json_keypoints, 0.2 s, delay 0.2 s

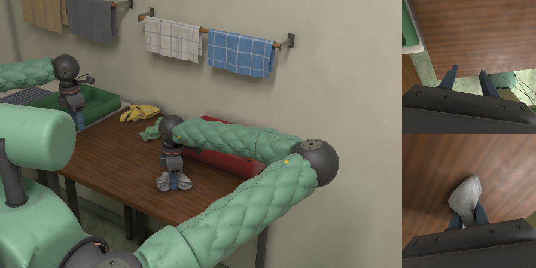R 655 68 12, 0 0 -100, -68 -73 0, 25. L 598 439 151, 8 -3 -100, -34 -94 0, 50. Camera -357 -710 903, 73 48 -48, 56 -83 2
{"right": {"points": [655.2, 67.8, 132.0, 670.4, 84.1, 12.0, 639.9, 51.5, 12.0]}, "left": {"points": [588.0, 442.4, 270.9, 585.7, 406.1, 151.3, 609.4, 472.5, 151.5]}}

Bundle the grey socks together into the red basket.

{"right": {"points": [655.8, 67.8, 139.5, 669.7, 82.6, 19.4, 641.5, 52.5, 19.5]}, "left": {"points": [588.0, 442.6, 270.8, 585.7, 406.3, 151.2, 609.5, 472.6, 151.3]}}
